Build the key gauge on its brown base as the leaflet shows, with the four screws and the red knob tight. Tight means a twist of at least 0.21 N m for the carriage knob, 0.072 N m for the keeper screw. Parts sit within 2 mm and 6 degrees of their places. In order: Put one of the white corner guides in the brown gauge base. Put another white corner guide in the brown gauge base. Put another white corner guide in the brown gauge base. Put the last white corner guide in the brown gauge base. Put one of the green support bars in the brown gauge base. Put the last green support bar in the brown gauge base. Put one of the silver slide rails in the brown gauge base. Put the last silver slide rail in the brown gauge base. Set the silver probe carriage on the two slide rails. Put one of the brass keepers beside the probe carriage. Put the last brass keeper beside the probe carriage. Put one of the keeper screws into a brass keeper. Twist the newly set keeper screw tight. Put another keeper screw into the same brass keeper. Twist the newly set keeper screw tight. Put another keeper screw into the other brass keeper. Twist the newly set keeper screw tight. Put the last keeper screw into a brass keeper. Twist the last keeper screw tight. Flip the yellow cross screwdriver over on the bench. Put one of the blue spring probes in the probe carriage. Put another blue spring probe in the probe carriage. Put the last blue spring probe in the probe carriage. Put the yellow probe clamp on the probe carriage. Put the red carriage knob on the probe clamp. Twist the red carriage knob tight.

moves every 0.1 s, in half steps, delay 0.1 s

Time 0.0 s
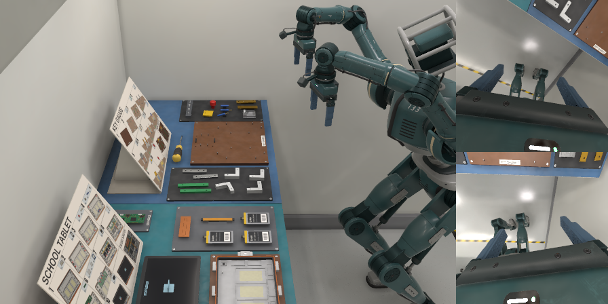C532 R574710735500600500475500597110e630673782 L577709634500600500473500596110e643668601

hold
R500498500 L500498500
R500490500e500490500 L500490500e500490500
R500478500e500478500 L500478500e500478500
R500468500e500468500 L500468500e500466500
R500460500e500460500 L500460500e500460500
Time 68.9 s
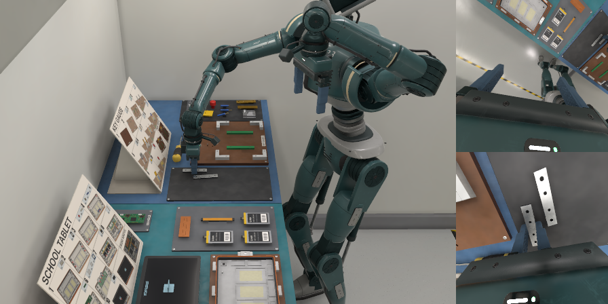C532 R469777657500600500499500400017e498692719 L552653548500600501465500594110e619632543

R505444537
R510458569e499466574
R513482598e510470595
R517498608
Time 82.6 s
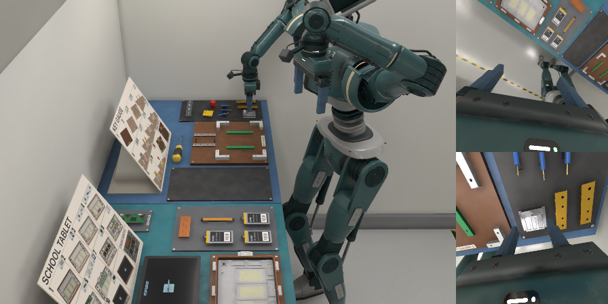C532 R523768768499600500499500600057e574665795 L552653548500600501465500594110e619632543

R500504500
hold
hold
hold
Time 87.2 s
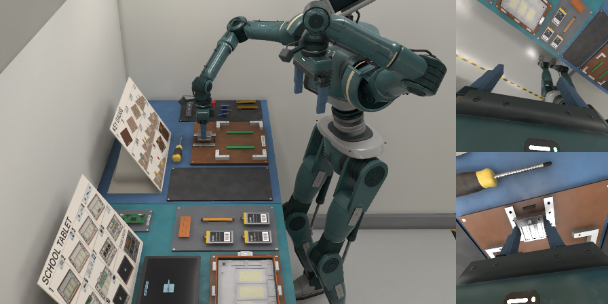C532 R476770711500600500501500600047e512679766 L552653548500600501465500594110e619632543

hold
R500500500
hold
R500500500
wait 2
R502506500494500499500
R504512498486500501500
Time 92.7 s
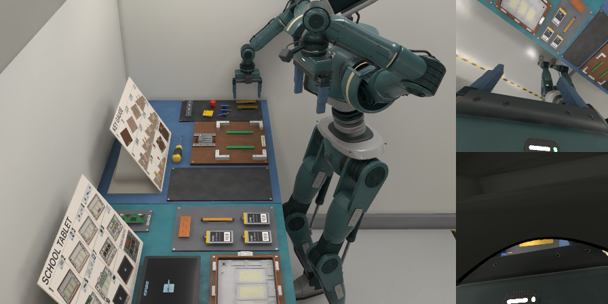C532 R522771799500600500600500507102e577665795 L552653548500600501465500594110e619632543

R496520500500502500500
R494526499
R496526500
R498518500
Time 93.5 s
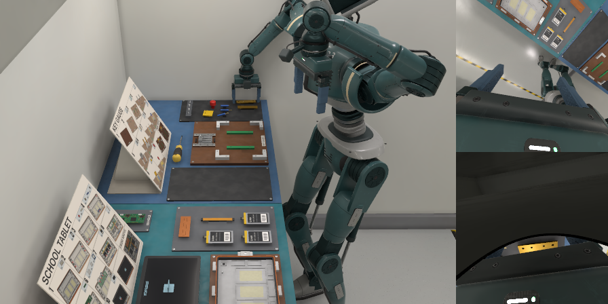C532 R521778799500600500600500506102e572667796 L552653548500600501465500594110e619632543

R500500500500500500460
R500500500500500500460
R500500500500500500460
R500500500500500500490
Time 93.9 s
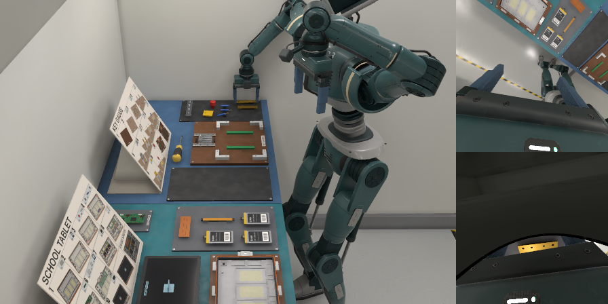C532 R521778799500600500600500506090e572667796 L552653548500600501465500594110e619632543

R500500500500500498490
R500500500500500498490
hold
hold
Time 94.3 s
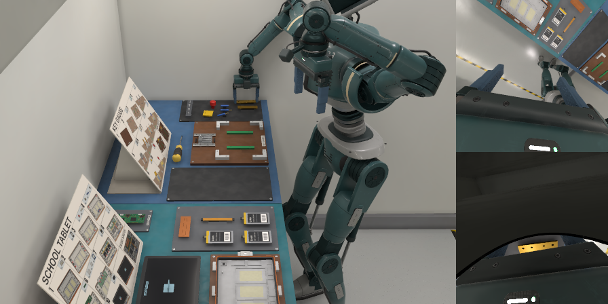C532 R521778799500600500600500506090e571667796 L552653548500600501465500594110e619632543

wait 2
R500488500
R500474500
R498450498e536492499
R495434490
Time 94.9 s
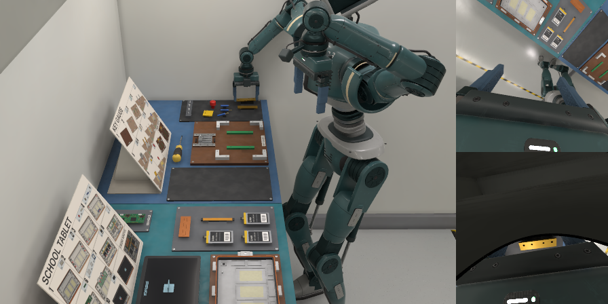C532 R521774799501600500600499507090e573666796 L552653548500600501465500594110e619632543

R477444462500502502500
R462466432500502500500
R449484413500502500500
R448496409500504500500
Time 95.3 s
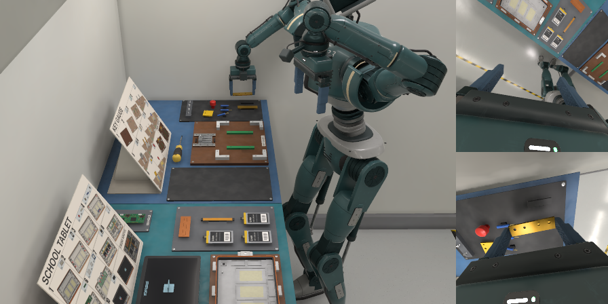C532 R515763789500600500600500505090e577664795 L552653548500600501465500594110e619632543

R448500409
R450500409
R448500409498502500500
R448500409
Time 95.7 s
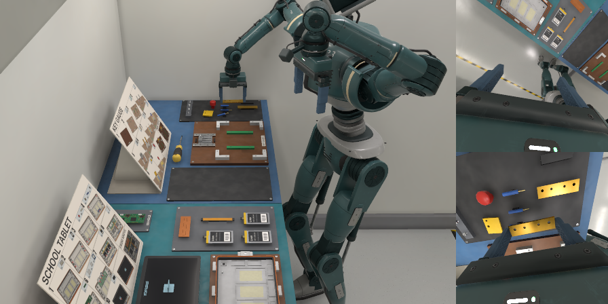C532 R504763769500600500600500504090e563667795 L552653548500600501465500594110e619632543

R448500407500502502500
R448500409500504502500
R448500407
R448500407
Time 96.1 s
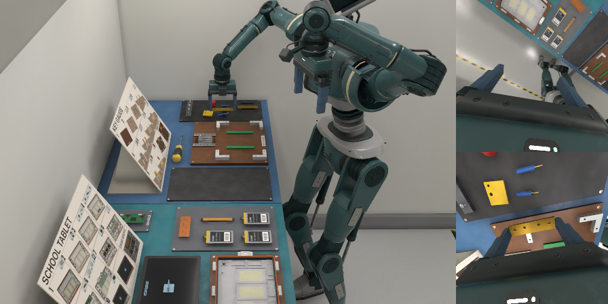C532 R493763750500600500600500501090e546670791 L552653548500600501465500594110e619632543

R448500407500502500500
R450502409500504500500e416510448
R450504411
R453510420500502502500
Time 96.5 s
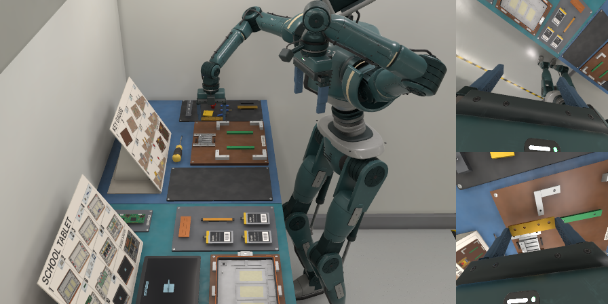C532 R482764730500600500600500499090e528674782 L552653548500600501465500594110e619632543

R469528443
R484540473
R496534496
R500522500
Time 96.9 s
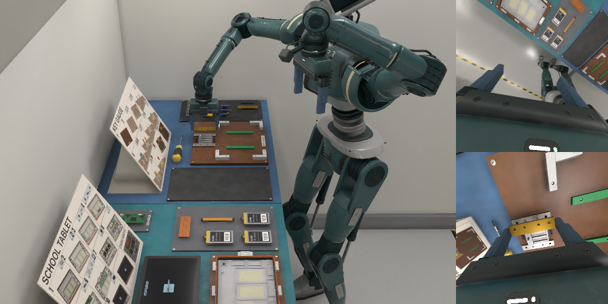C532 R476770720500600500600500498090e517677772 L552653548500600501465500594110e619632543

hold
R500504500
hold
hold
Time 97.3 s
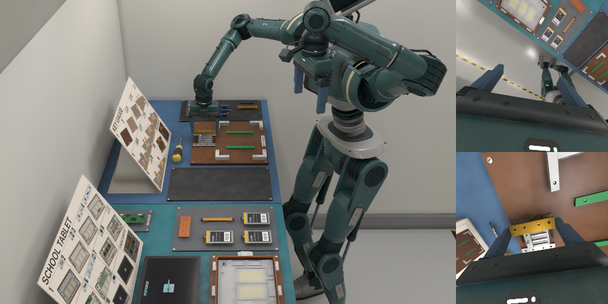C532 R476772720500600500600500499090e516678771 L552653548500600501465500594110e619632543

hold
R500504500
R500508500
R500512500
R500512500
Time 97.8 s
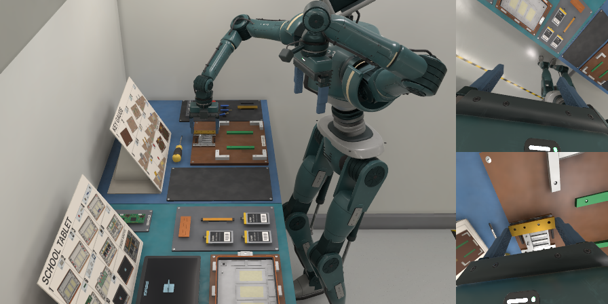C532 R476773720500600500600500499090e516679771 L552653548500600501465500594110e619632543

R500512500
R500510500
R500506500
hold
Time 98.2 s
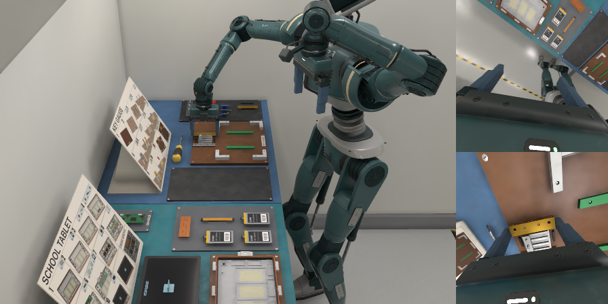C532 R476775720500600500600500499090e515680770 L552653548500600501465500594110e619632543

R500502500
hold
R500502500500500500510
R500502500500500500508
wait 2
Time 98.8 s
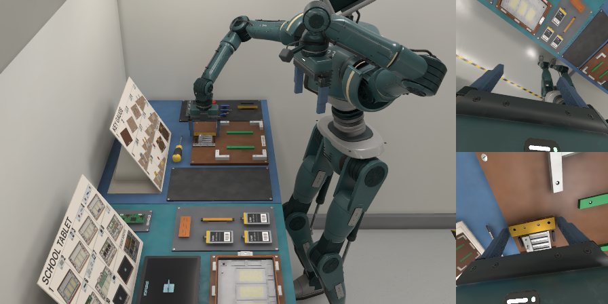C532 R476776720500600500600500499098e515680770 L552653548500600501465500594110e619632543

R500500500
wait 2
R500488500
R500474500
R502450504
R509438515500500500504e522468528
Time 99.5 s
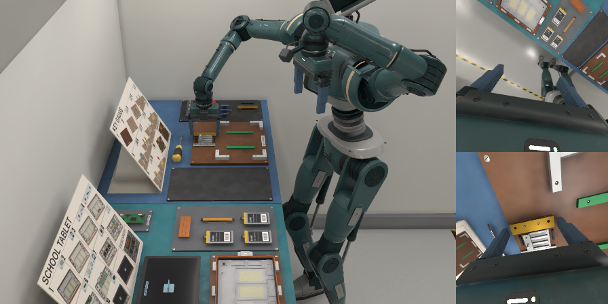C532 R476773720500600500600500499098e516679770 L552653548500600501465500594110e619632543

R527450541
R548474567
R561490584
R561496586
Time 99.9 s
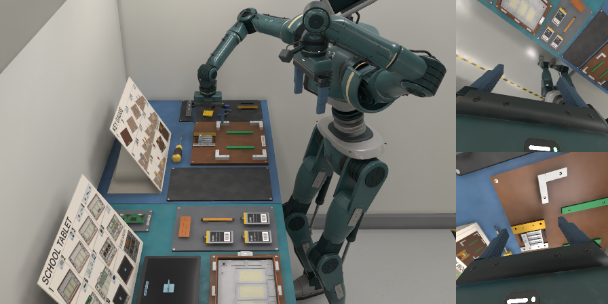C532 R482763728499600500600501499102e525674779 L552653548500600501465500594110e619632543

R559500584
R561500586
R562500588
R563500586
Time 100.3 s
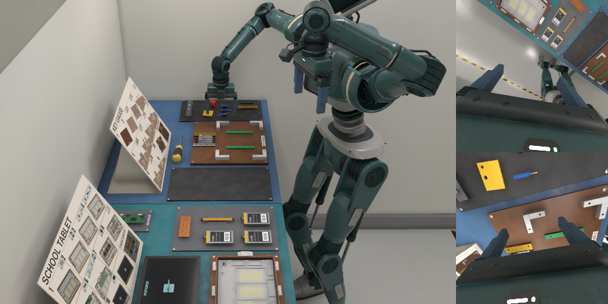C532 R495763746499600500600501499102e544672790 L552653548500600501465499594110e619632543

R561500584500500498500
R561500586
R561500586
R561502586e578484503
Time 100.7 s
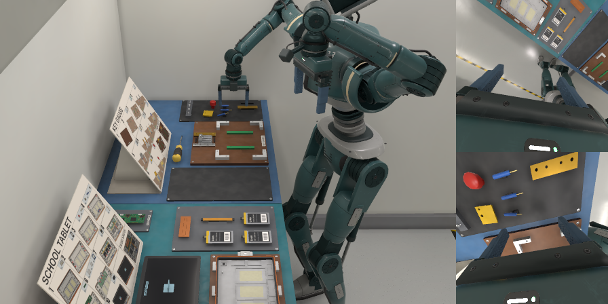C532 R508763765500600500600500499102e563667795 L552653548500600501465499594110e619632543

R559506586e574482501
R552512575e554490497
R538528552
R518542524
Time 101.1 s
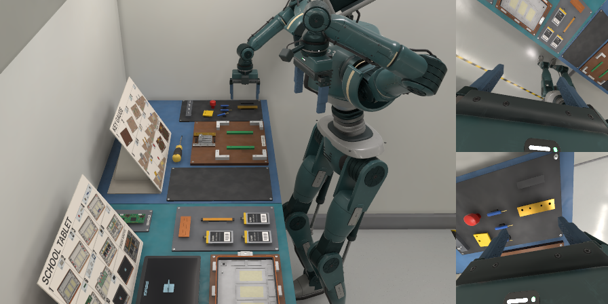C532 R520764782500600500600500499102e578664795 L552653548500600501465499594110e619631543

R504534504
R500522500
hold
R500504500
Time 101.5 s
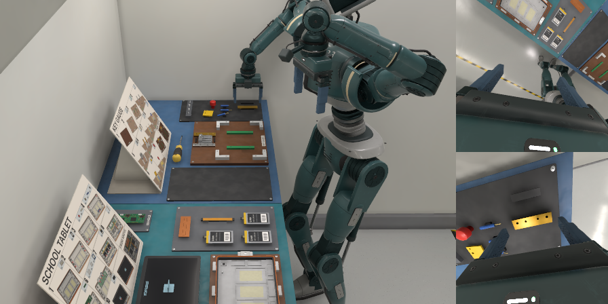C532 R522771785500600500600500499102e576665795 L552653548500600501465500594110e619632543

hold
hold
hold
R500508500
R500520500
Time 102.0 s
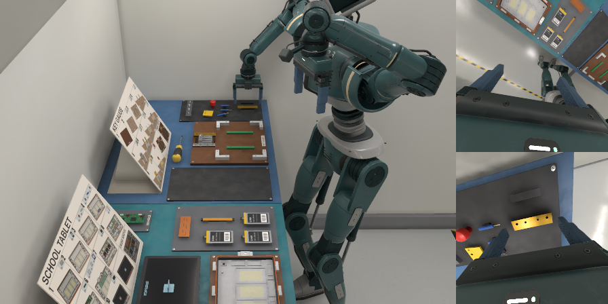C532 R522772785500600500600500498102e576665795 L552653548500600501465500594110e619632543

R500526502
R500524502
R500518500
R500510500
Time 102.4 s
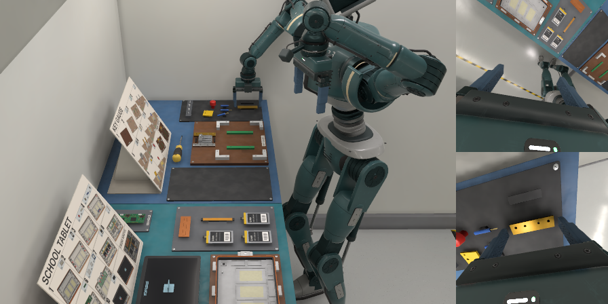C532 R522776785500600500600500498102e572666796 L552653548500600501465500594110e619632543

R500504500
hold
hold
R500500500500500500460
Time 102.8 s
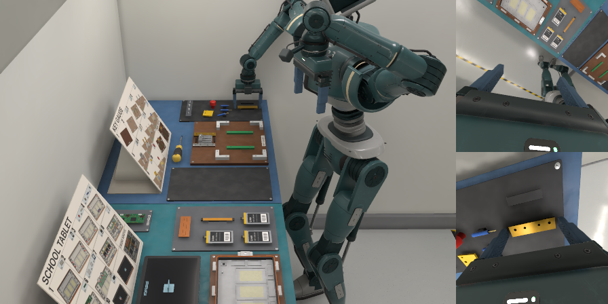C532 R522778785500600500600500498102e571666796 L552653548500600501465500594110e619632543

R500500500500500500460
R500500500500500500460
R500500500500500500460
R500500500500500500490
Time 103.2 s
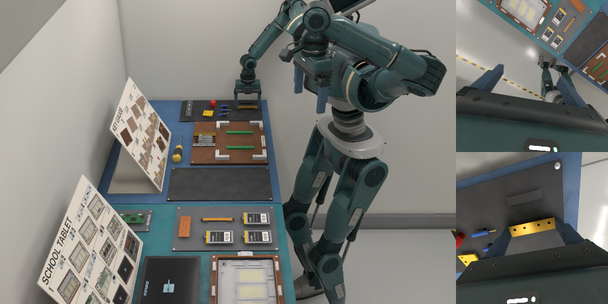C532 R522778785500600500600500498090e571666796 L552653548500600501465500594110e619632543

R500500500500500500490
R500500500500500500490
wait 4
R500488500
R500472500
R500448498e540492498
R495434492500496500500
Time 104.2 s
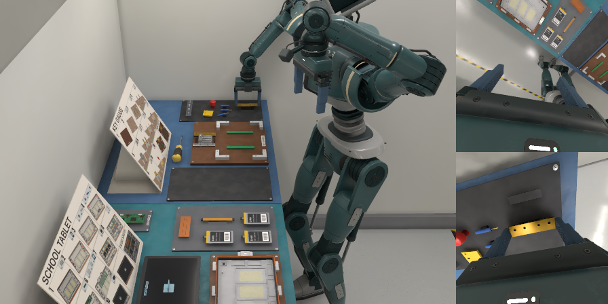C532 R522774785500600500600500498090e573665796 L552653548500600501465500594110e619632543

R485444471500470500500
R471464447500440500500
R458486426500418498500
R451496413500408498500
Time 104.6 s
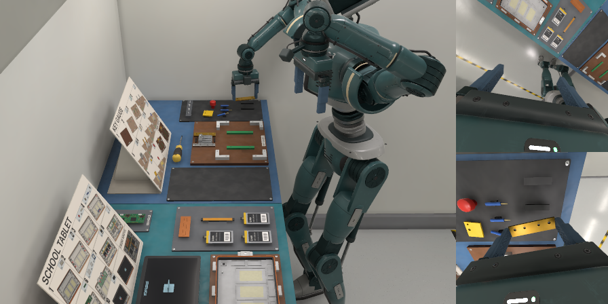C532 R518763777500600500596500528090e576663795 L553653548500600501465500594110e619632543

R450500409500404500500
R450500407498402500500
R448500409498400500500
R450500409500402500500
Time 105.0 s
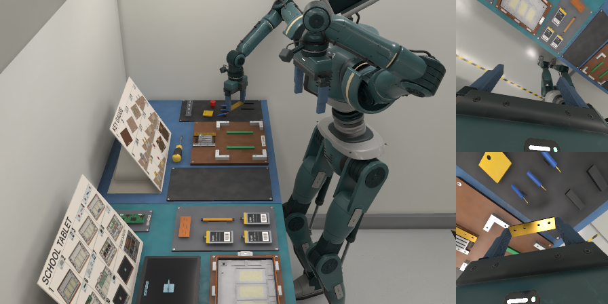C532 R507763758500600500555500584090e560666795 L552653548500600501465500594110e619632543

R450500409500402500500
R450500407498402500500e411522466
R450500409498402500500e409520462
R450500409500402500500e412516454
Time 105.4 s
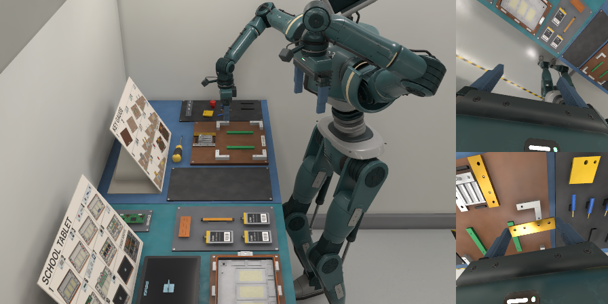C532 R497763739500600500485500599090e542672789 L552652548500600501465500594110e619632543

R448500411500402502500e414516446
R450500411500402500500
R450500409500402500500
R452500409498402500500
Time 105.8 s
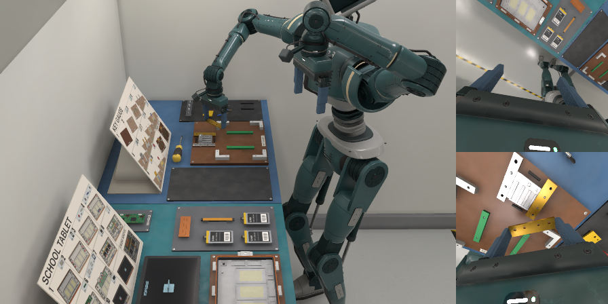C532 R486763720501600500423500564090e524675778 L552653548500600501465500594110e619632543

R455504418498406500500
R462510430500416502500
R476526456500448502500
R488540477
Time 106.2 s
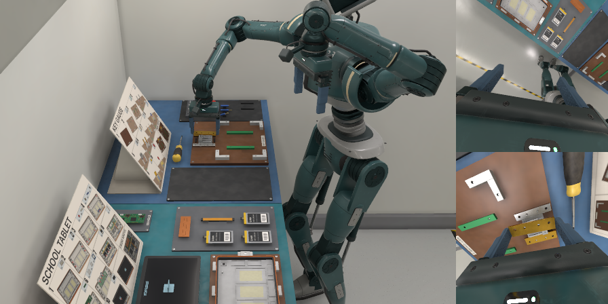C532 R477765703500600500400500505090e510678764 L552653548500600501465500594110e619632543

R497536494
R498520500
R500508500
R500504500
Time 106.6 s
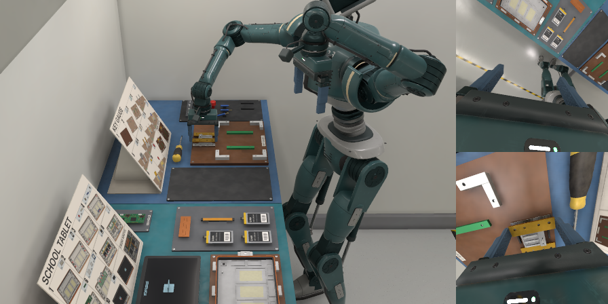C532 R476771702500600500400500502090e508682760 L552653548500600501465500594110e619632543

hold
R500500500500498500500
hold
hold
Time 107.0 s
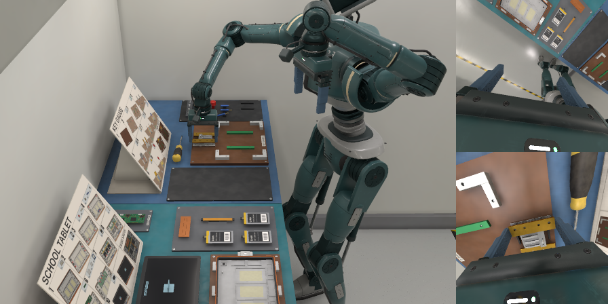C532 R476772702500600500400500501090e508682760 L552653548500600501465500594110e619632543

R502504502
R504510504
R504512504500498500500
R502512502e497500494
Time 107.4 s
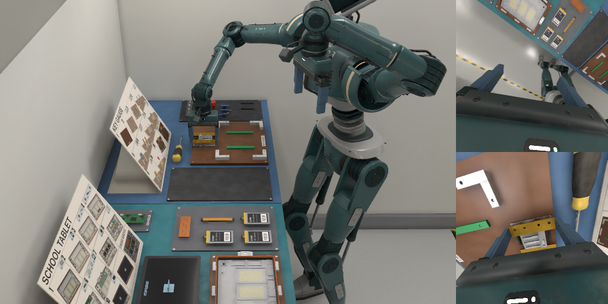C532 R476773702500600500400500501090e508682760 L552653548500600501465500594110e619632543

R500512500
R500512498
R500514500
hold
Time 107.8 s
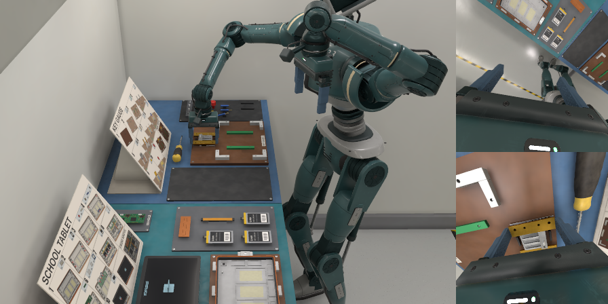C532 R476774702500600500400500500090e508682759 L553653548500600501465499594110e619632543

hold
R500510500
R500506500
R500494500
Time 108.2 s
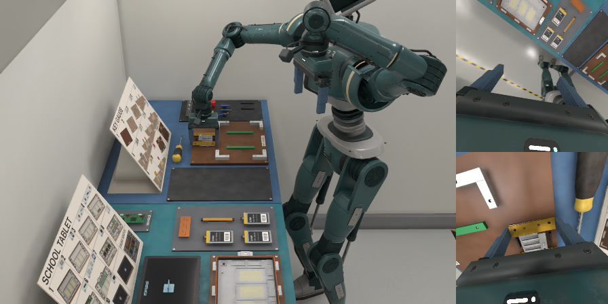C532 R476775702499600500400499500090e508683759 L552653548500600501465500594110e619632543

R500488500
R500482500
R500482500
R500488500
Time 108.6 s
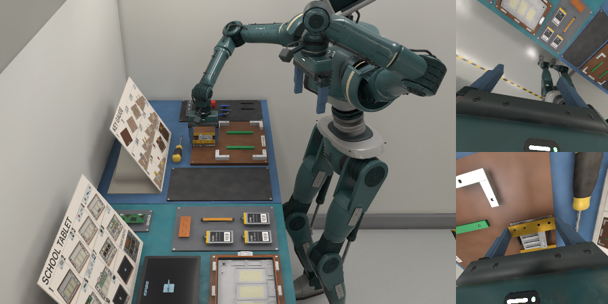C532 R476773702500600500400500500090e508682760 L552653548500600501465500594110e619632543

hold
hold
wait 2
R500504500500502500500
R500508500
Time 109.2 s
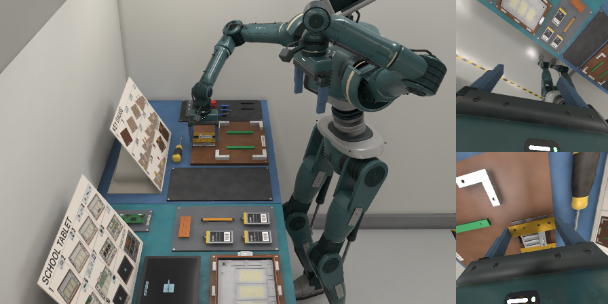C532 R476772702500600500400500500090e508681760 L552653548500600501465500594110e619632543

R500512500
R500512500
R500512500
R500512500
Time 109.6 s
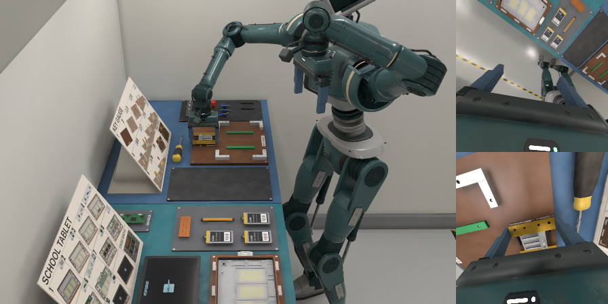C532 R476774702500600500400500501090e508682759 L552653548500600501465500594110e619632543

hold
R500502500
hold
hold
R500502500500500498510
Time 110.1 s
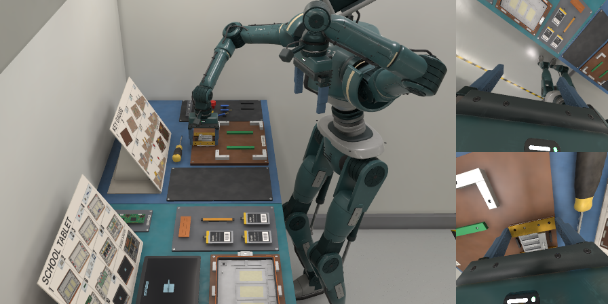C532 R476775702499600500400499501090e508683759 L552653548500600501465500594110e619632543

R500502500500500498508
hold
R500500500500500500500
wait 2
R500490500
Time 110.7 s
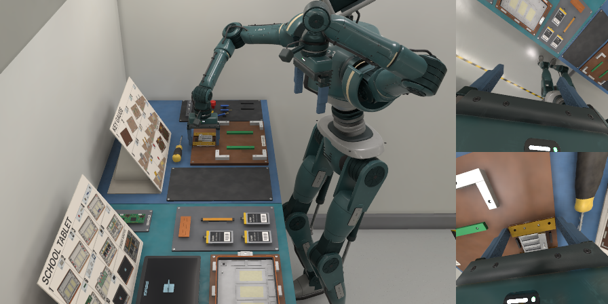C532 R476776702500600500400500501098e508683759 L552653548500600501465500594110e619632543

R500474502
R497452506
R495438516500496500460
R486450547500480500460
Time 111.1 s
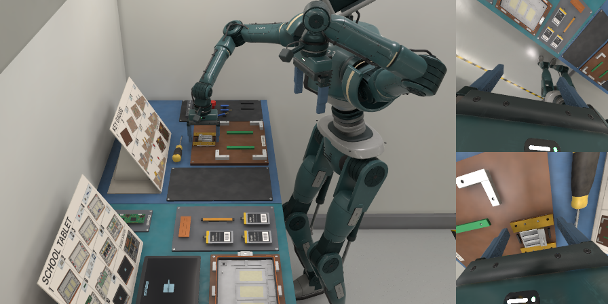C532 R476770703500600500400500501098e509681761 L552653548500600501465500594110e619632543

R475474578500462500460
R469492598500454500460e532480543
R469498600500454500460
R469500602502454500460
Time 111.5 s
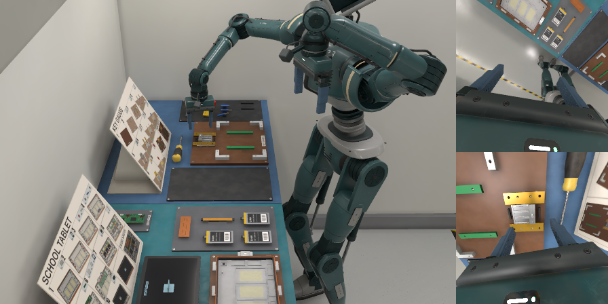C532 R472763717500600499402500479067e515676770 L552653548500600501465500594110e619632543

R471500600502456500461
R471500600500456500500
R469500600500454500500
R469500600500454500500
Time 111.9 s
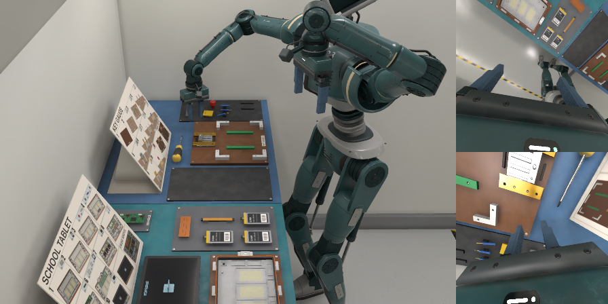C532 R465763738500600499414500449031e521675776 L552653548500600501465500594110e619632543

R469500598502454500500
R469502600502452500500
R474506590500454500500e498500498
R480518566500468500500
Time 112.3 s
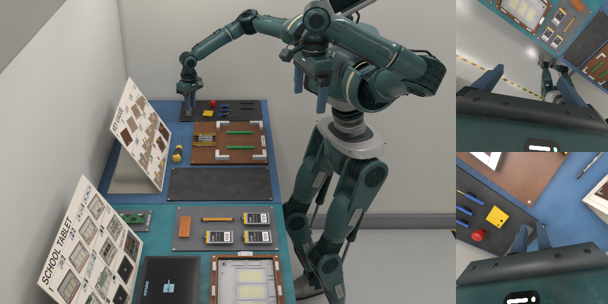C532 R459763759500600500436500423019e524676778 L552653548500600501465500594110e619632543

R487530535502484500500
R497530514
R500518504
R500510500
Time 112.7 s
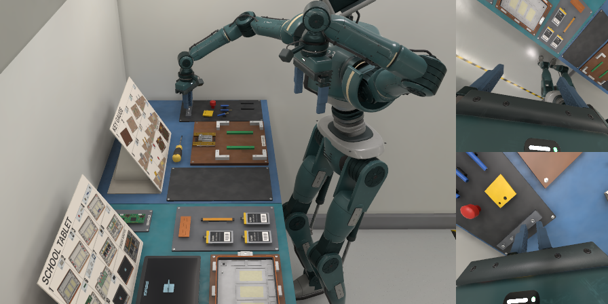C532 R456768769500600500449500414019e521677776 L552653548500600501465500594110e619632543

hold
hold
hold
hold
R500508498
